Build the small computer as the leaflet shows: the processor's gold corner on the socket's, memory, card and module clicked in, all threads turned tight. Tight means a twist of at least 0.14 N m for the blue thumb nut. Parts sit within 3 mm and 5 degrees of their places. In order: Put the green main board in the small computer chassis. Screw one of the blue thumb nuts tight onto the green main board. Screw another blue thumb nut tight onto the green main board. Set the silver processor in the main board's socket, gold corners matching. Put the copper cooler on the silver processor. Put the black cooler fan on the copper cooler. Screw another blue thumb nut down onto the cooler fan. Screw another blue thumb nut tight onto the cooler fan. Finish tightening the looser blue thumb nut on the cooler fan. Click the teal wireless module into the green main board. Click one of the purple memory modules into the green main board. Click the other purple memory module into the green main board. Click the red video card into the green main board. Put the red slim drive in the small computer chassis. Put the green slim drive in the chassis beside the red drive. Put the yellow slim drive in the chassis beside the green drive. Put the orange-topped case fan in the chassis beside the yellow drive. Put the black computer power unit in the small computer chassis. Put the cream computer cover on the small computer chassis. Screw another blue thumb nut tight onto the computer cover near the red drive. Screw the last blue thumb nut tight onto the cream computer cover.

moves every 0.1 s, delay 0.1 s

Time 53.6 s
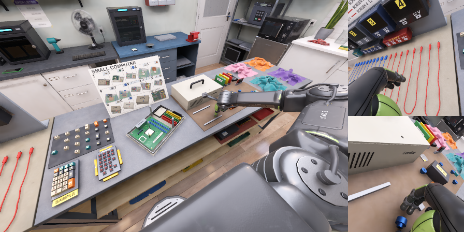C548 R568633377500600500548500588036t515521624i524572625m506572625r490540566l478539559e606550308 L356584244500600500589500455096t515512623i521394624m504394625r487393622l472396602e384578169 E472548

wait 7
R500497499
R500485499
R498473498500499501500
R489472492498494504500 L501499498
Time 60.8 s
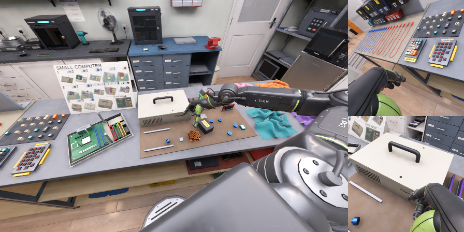C548 R519611344461585465461519590069t515489623i515604624m506543578r490540566l478539559e611550301 L356584244500600500589500455096t515512623i521394624m504394625r487393622l472396602e384578169 E472548

R499500499t500505501i500495501
R492505495500497503500t500511501i500488501
R484510490500493507500t500515501i500488501m500500499
R477514486500491509500t500512500i500493499
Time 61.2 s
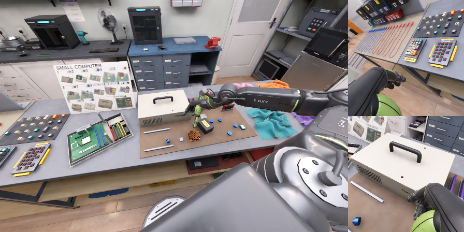C548 R516612343459583463457518589057t515496624i515594627m506544575r490540566l478539559e610550302 L356584244500600500589500455096t515512623i521394624m504394625r487393622l472396602e384578169 E472548

R473518484500490510500t500512500i500492499
R472518483501490511500t500513500i500490500
R473517484501490512500t500513500i500489500
R480513488501493509500t500511500i500488500
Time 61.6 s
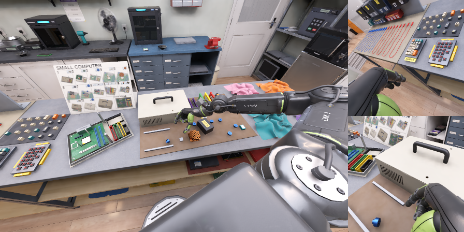C548 R504620336453577457442510581035t515512625i515582626m506544574r490540566l478539559e604553310 L356584244500600500589500455096t515512623i521394624m504394625r487393622l472396602e384578169 E472548

R488508492501496505500t500509500i500488500
R492505494500497504500t500508500i500495500
R492506494500497504500t500502500i500495500
R491506494501497504500t500503500e497515501
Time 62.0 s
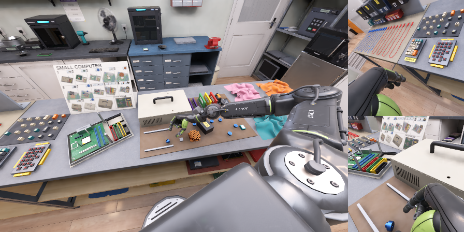C548 R498624332449573454436504576019t515524625i515571626m506544574r490540566l478539559e601556313 L356584244500600500589500455096t515512623i521394624m504394625r487393622l472396602e384578169 E472548

R492507494500497504500t500502499i500494499e499522497
R494511494t500501500i500498500e499521497
R495512495500499501500t500501500e497516499
R497508497
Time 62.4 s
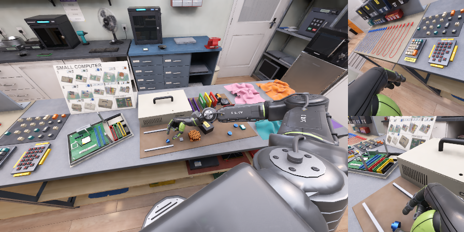C548 R494628330448571452433501574015t515525624i515567625m506544574r490540566l478539559e600564312 L356584244500600500589500455096t515512623i521394624m504394625r487393622l472396602e384578169 E472548

hold
hold
hold
R497504494
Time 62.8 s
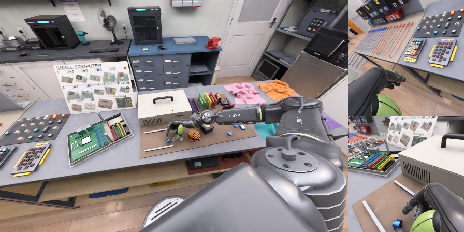C548 R494630329448571452432501574015t515526624i515568626m506544574r490540566l478539559e600565312 L356584244500600500589500455096t515512623i521394624m504394625r487393622l472396602e384578169 E472548

R493509490501501501500e496507502
R494510493e496510501
R499510498
R501506500
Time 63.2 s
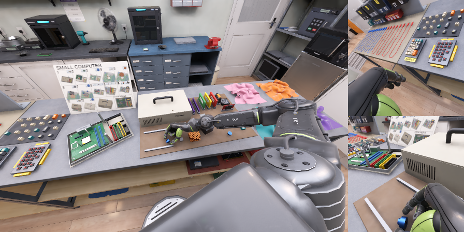C548 R492634327447571453433500574014t515526624i515568626m506544574r490540566l478539559e598568313 L356584244500600500589500455096t515512623i521394624m504394625r487393622l472396602e384578169 E472548

hold
Rt500498500
hold
Rt500503501i500494500
Rt500503501
Rt500504500i500494499
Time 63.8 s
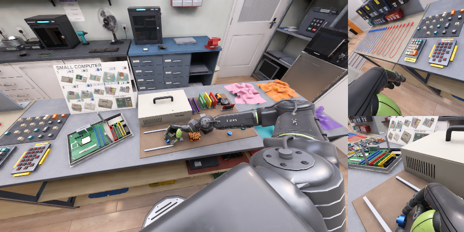C548 R492634327447571453433500574011t515528625i516565626m506544574r490540566l478539559e598568313 L356584244500600500589500455096t515512623i521394624m504394625r487393622l472396602e384578169 E472548

Rt499506500i500493500
R500499500t500503499i500497499
Rt500507498i501493498m500500499r500500499
Rt501511496i502489496m500500497r500500497l501500497
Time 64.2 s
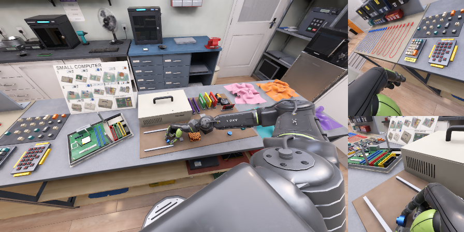C548 R492634327447571453433500574008t515530625i515562626m506544574r490540566l478539559e598568313 L356584244500600500589500455096t515512623i521394624m504394625r487393622l472396602e384578169 E472548

Ri502490497
Rt500507498i501494498m500500497r500500497
Rt500505499i500495498m500500497r500500497l500500498
Rm500500497l500501498
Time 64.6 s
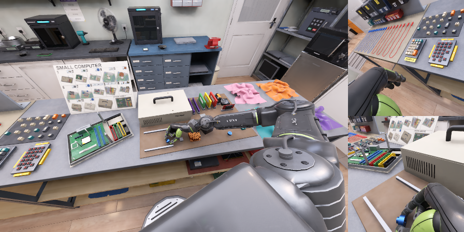C548 R492634327447571453433500574007t515531624i516562626m506544571r490540562l479539556e598568313 L356584244500600500589500455096t515512623i521394624m504394625r487393622l472396602e384578169 E472548

Rm500500497r500501498
Rl500501499
R501498499
R501493499
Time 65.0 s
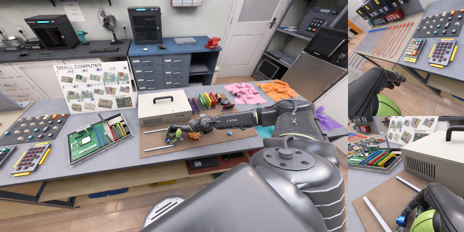C548 R492634327447571453433500574007t515530624i515562625m506544568r490541560l479540554e598568313 L356584244500600500589500455096t515512623i521394624m504394625r487393622l472396602e384578169 E472548

R501487500
R500482500
R500479500
R501477500501500498500
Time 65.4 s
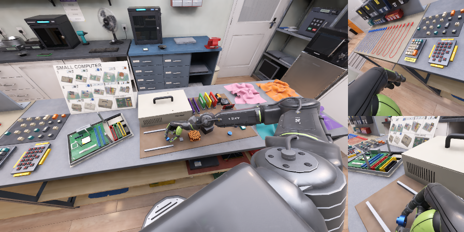C548 R492627327447571453433500574007t515530624i515562625m506544568r490541560l479540554e600564312 L356584244500600500589500455096t515512623i521394624m504394625r487393622l472396602e384578169 E472548

R502477501503500495500
R502482502505500492500
R502489503507500490500t501507498i501494498m500500499r499501499
R503494504509501488500t501506499i501495499l500500499
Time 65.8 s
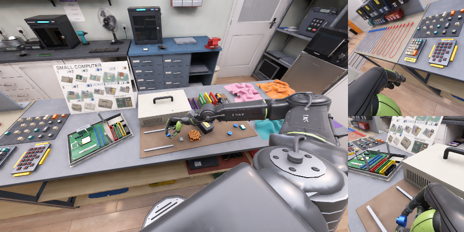C548 R493620329456580459433502575007t515530624i515561625m506544567r490541560l479540554e601560313 L356584244500600500589500455096t515512623i521394624m504394625r487393622l472396602e384578169 E472548

R503497504510501487500
R503498505511501486500
R503499505511501486500l501500500
R503499504510501486500
